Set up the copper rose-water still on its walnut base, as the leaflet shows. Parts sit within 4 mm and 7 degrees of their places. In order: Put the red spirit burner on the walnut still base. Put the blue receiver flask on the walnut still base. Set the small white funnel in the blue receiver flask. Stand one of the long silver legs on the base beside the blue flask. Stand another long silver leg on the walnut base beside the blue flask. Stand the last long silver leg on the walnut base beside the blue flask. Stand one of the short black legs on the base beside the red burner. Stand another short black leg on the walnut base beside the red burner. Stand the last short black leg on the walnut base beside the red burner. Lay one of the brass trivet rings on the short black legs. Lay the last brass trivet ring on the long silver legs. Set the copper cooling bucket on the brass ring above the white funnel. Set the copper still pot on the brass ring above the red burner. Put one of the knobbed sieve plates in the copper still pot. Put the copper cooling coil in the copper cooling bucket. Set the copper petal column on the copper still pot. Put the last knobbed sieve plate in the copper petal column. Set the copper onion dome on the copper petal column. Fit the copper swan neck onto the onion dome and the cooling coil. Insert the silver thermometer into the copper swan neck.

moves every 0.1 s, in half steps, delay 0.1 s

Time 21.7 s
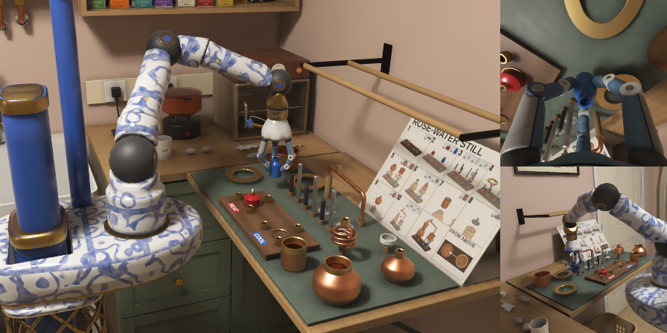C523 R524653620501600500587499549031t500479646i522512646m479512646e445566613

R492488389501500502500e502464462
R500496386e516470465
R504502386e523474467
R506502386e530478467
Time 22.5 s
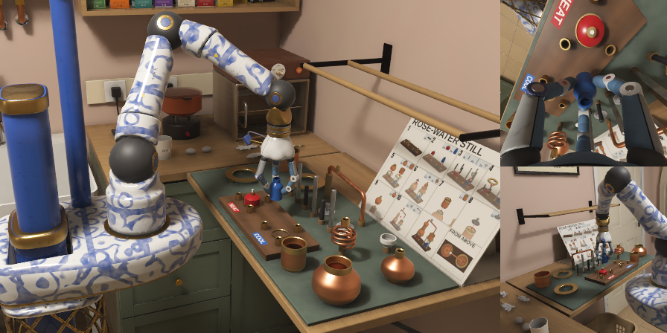C523 R522650574500600501587499549031t500479646i522512646m479512646e452553596

R505508393e545492463
R504516412e545498471
R502526435e543504478
R500530463e533508491
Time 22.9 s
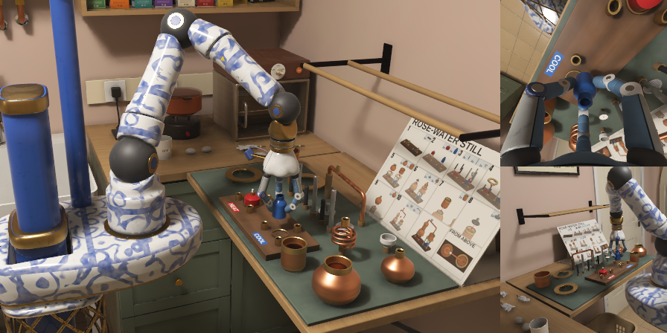C523 R523652552500600501587500549031t500479646i521512646m479512646e462550588

R500526485e521510498
R501514497e510506503
R500504500500500500500
hold
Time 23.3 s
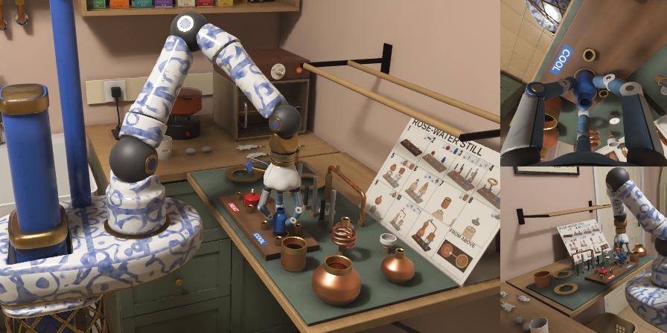C523 R523657547500600501587500549031t500479646i521512646m479512646e467552587

hold
R501506502497500497500
R503512503
R503516501
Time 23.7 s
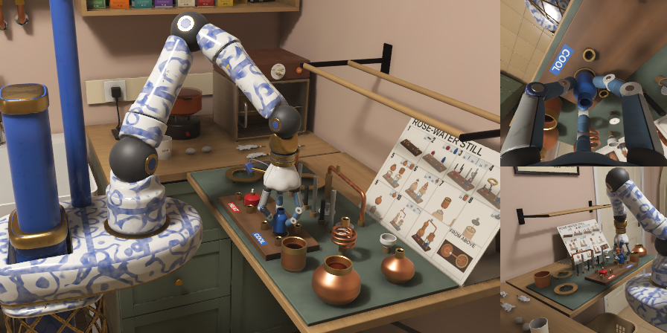C523 R523658547500600500587500549031t500479646i521512646m479512646e467552587

R502516499499500498500
R500510500
hold
hold
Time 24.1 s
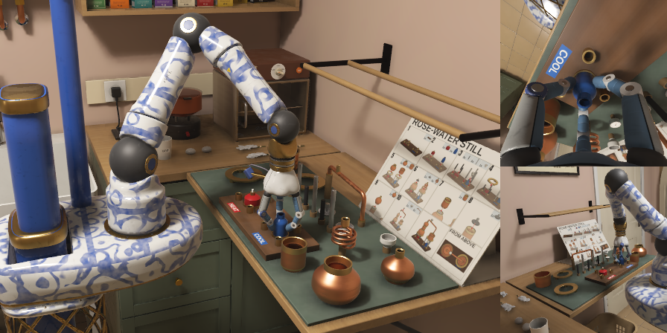C523 R524661547501600499587499549030t500478646i521512646m479512646e468553588

Rt500509496i489494495m513495495
Rt500503499i496498499m504498499
Rt500499500i501500500m499500500
Rt500499500i501501500m499500500
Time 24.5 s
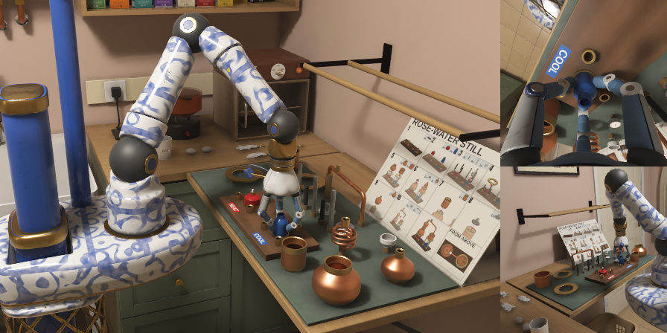C523 R524661548501600499587499549032t500478646i522513646m478512646e468553588

Rt500498500i501501500m499501500
R500496500t500498500i501501500m498501500
R500486500t500493500i505503500m495503500
R500470500t500488500i510506500m491506500
R500452500t500487500i510506500m491506500e474488500
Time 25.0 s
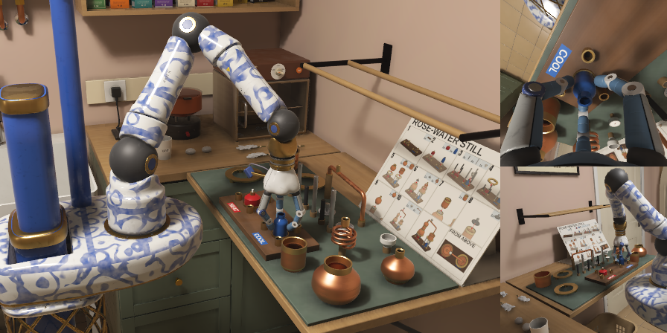C523 R524660548502600499587499549039t500474646i524514646m475514647e467552588

R502440499i507504500e470488499
R516444496501500497500
R538456491503498492500
R568466486504496490500
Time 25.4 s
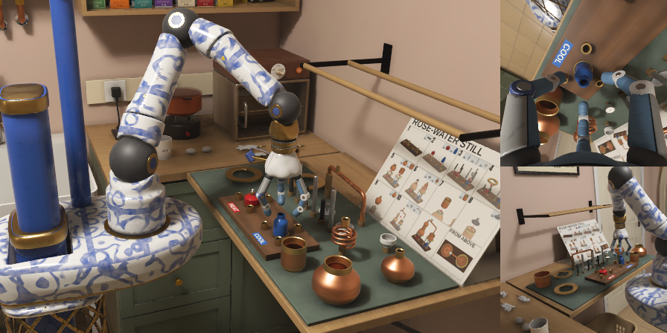C523 R525649547503600499587498549061t500461646i534520646m466519647e462550587

R591470485506496487500e547510483
R602472485505494485500e557518486
R605476488503494486500
R608484491504494488500
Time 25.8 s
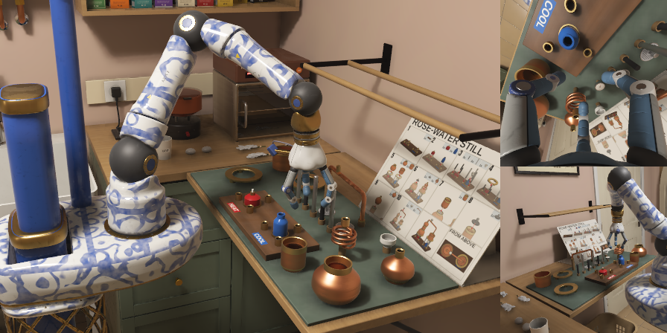C523 R543642545511599503585489552062t500461646i534520646m466520647e471551583

R609492493504494488500
R607506494504494488500e572546482
R605520493504494488500e574554481
R602538485502494488500
